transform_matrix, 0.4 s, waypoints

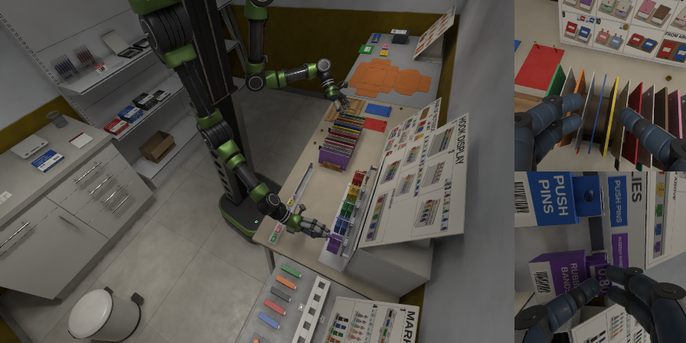R 694 -234 155, 98 20 8, -8 -1 100, 5, tips 0 -9 144, 12 14 148, -12 14 148. L 428 398 216, 61 22 -76, 34 -94 0, 36, tips 0 27 145, 12 -26 147, -12 -26 147. Base. Camera 825 -608 996, -49 41 -77, 74 66 -12
right matrix: -0.203 -0.078 0.976 0.694 0.979 -0.014 0.202 -0.234 -0.002 0.997 0.080 0.155; gripper: 0.005; thumb: 0.000 -0.009 0.144; index: 0.012 0.014 0.148; middle: -0.012 0.014 0.148
left matrix: 0.720 0.337 0.606 0.428 0.257 -0.941 0.219 0.398 0.645 -0.002 -0.764 0.216; gripper: 0.036; thumb: 0.000 0.027 0.145; index: 0.012 -0.026 0.147; middle: -0.012 -0.026 0.147
base: 0.000 0.000 0.000

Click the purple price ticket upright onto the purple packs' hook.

right matrix: -0.206 -0.073 0.976 0.690 0.979 -0.012 0.206 -0.234 -0.003 0.997 0.074 0.154; gripper: 0.000; thumb: 0.000 0.017 0.128; index: 0.012 -0.012 0.135; middle: -0.012 -0.012 0.135
left matrix: 0.722 0.337 0.605 0.431 0.257 -0.941 0.218 0.399 0.643 -0.002 -0.766 0.215
base: 0.001 0.000 0.001
